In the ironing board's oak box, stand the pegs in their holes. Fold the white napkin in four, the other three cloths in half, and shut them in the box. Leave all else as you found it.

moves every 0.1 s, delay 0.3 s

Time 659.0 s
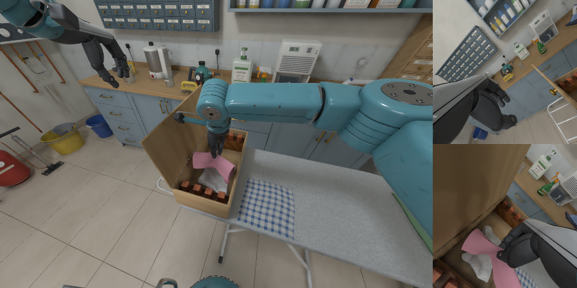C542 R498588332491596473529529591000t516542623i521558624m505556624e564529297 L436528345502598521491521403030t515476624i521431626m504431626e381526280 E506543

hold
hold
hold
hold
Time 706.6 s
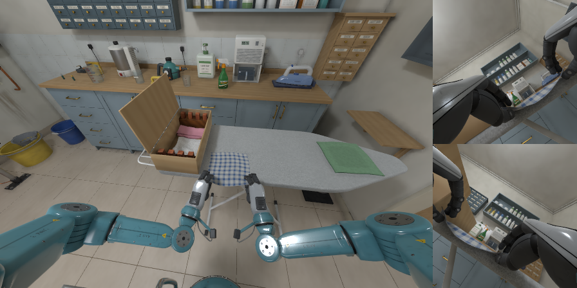C542 R530623329488549586506413550009t515535624i521560625m504558625e596583270 L493623331530549582494587450009t515465624i521441626m504440625e410591278 E506543

Rt501516494i499491496m500495498 Lt500499500
Rt502517493i499489496m500494498 Lt500499500i500502500m500503500
Lt500495500i500506500m500506500
Ri500491497 Lt500495500
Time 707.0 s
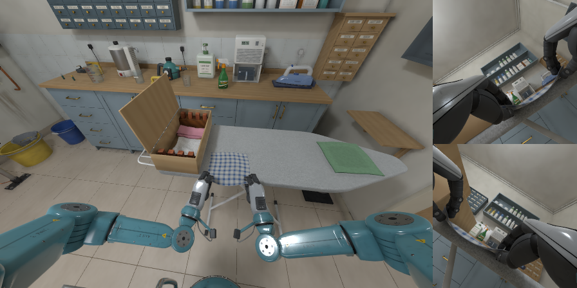C542 R530623329488549586506413550000t516541623i521555624m504555624e596583270 L493623331530549582494587450003t515462624i521445625m504444626e410591278 E506543

Lt500495500i500506499m500506500
Lt500493499i500506498m500505499
Rt502513495 Lt500494498m500502498
Lt501486495i499510496m500505497
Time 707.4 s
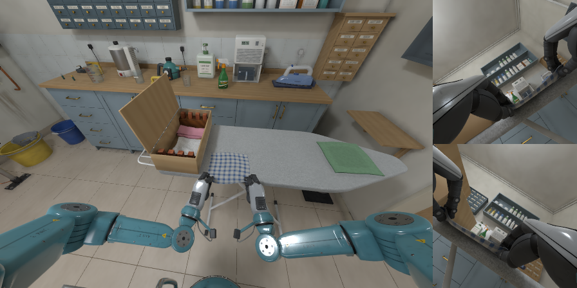C542 R530623329488549586506413550000t516543622i521554624m504552624e596583270 L493623331530549582494587450000t515461625i521448626m504449626e410591278 E506543

Lt502479492i498515494m501507496
Ri499490497 Lt502476490i497516493m501508496
Rm500497499
Ri499490496
Rt502514495m501496499 Li493512495
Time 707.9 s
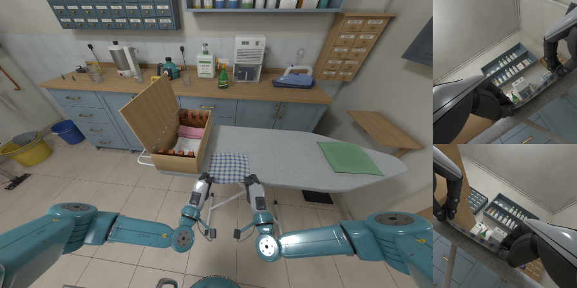C542 R530623329488549586506413550000t516544622i521554624m504552624e596583270 L493623331530549582494587450000t516460625i524450626m504452625e410591278 E506543

Rt502514494
hold
R500498501499500500500t502514494i499489496m500496498 L500498501499499500500i494513494
R501495501497500500500 L500495502497499500500
R502490503495499500500 L501490503495499501500
R502487504493498500500e511485505 L502486504493499501500
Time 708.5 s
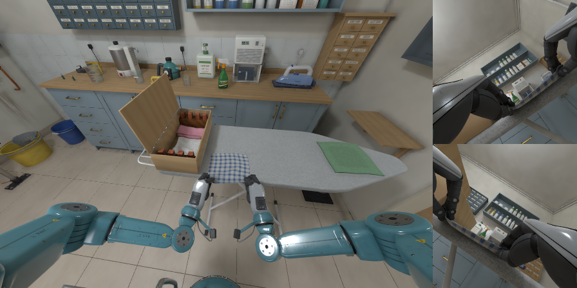C542 R530623329488549586506414550000t516544622i521554625m505552624e596583270 L493623331530549582494587450000t515458625i526451625m504453624e410591278 E506543

R502484504492498501500t502515494e512482505 L503484505492498501500
R503483504491499501500e513482504 L503483505491498501500
R504482505490499501500i499489495e514481503 L504481506490499501500
R505481506490499501500m500495498e514479503 L505481506489499501500
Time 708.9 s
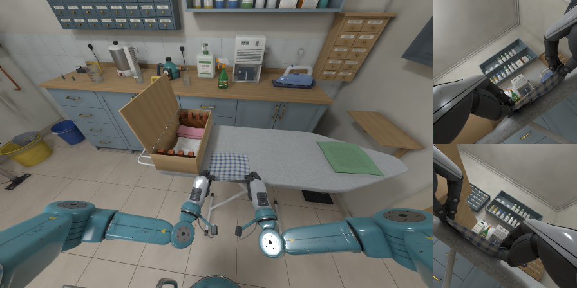C542 R530619330487556582505418557000t516543623i521553625m504552624e600578271 L493619333528556578495582443000t515457624i527452625m504453624e409589280 E506543

R505479507489499501500 L506479507489499500500t502480492
R506478508488499501500 L506478507488499501500e504486515
R507478508487499501500 L506478508487499501500e505484516
R507478508487499501500 L507478508487499501500e507485516
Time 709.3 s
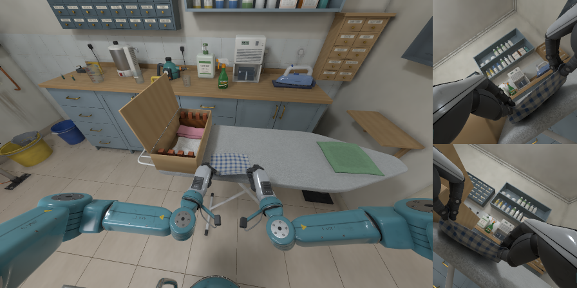C542 R532612332485566574505426567000t515544623i521554625m504552624e605571272 L495612334526566571495574433000t515457624i526453625m504453624e409586283 E506543

R508477508487499501500 L508477506487499501500e509486515
R509477507487499501500 L508476505488499501500e511486516
R509475506488498500500 L509475504488498500500e514486516
R509474505489497500500 L510475502488498500500e517487515
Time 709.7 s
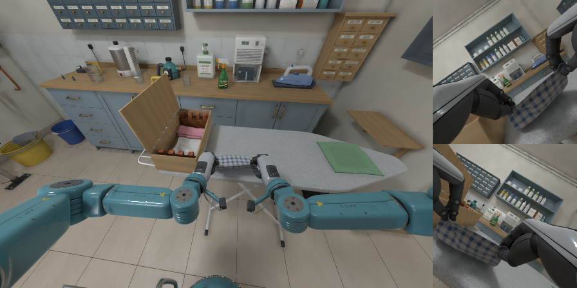C542 R535602335483579559505441581000t515544623i521554625m504552625e612558273 L498602338524579556495559419000t515456624i527452625m504453624e412579291 E506543

R511473504489497500500 L511473499489498500500e519486515
R511473502489497500500 L511472498489497501500
R511472502489497501500 L512472498490497501500
R512472503489497501500 L512472498490497500500
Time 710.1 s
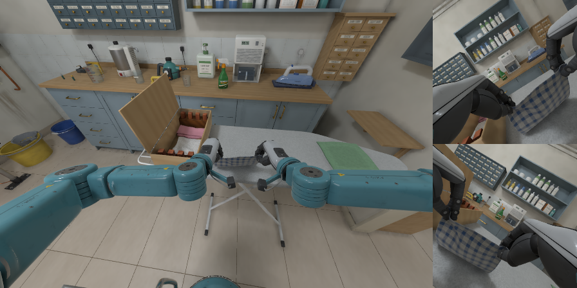C542 R538592337481588544502456590000t515544623i521554625m504552625e617545271 L502592338523588542497544410000t515456624i527452625m504453624e418573297 E506543

R512473501490497500500 L511473497491496500500
R510474500492497500500 L510474496492496500500
R509475498493497500500e504479491 L509475493493497500500e521482509
R509476497494497500500 L509476492494497500500e518477509
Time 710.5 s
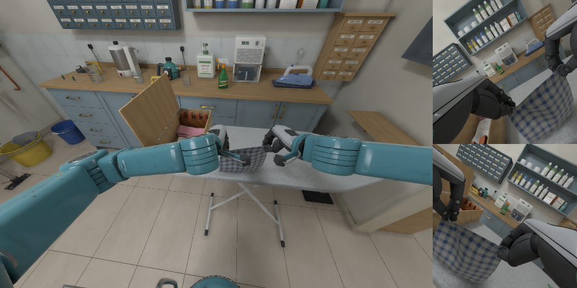C542 R543582337479593530499469595000t516544623i521555625m504552625e619536268 L506581337521593531500531405000t515456624i527452625m504452625e426568301 E506543

R509476495495496499500 L509476491495496500500e515473510
R509477495495496499500 L509476490496496500500e515472509
R508477495495497500500 L509476490496496500500e514471507
R508477495496497500500 L508477491496496500500e512467506
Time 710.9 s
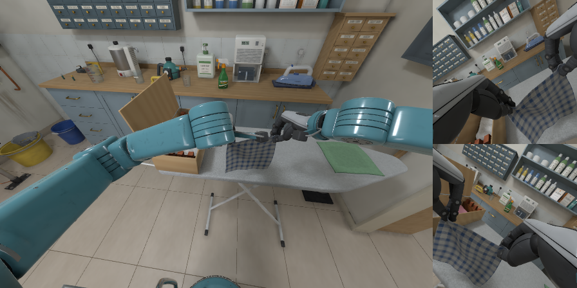C542 R547571336478596520494479598000t516544623i521555625m504552625e622528264 L510571334520596522505521402000t515455624i527452625m504452625e435561305 E506543

R508477495496496500500 L508477491496496499500e510464504
R507479495496496500500 L508479491496497499500e509465502
R505483497497498500500 L506484493497498500500e506473501
R503491498498499499500 L504490496498499500500e505483500
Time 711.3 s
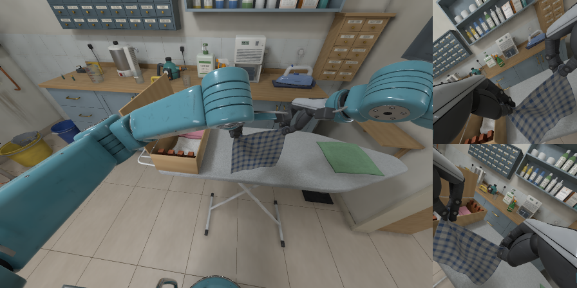C542 R551560333478597511488486598000t515544623i521555625m504552625e624522260 L514560329519597517512515402000t515455624i527452625m504452625e442544309 E506543

R502496499 Le502493500
hold
hold
hold
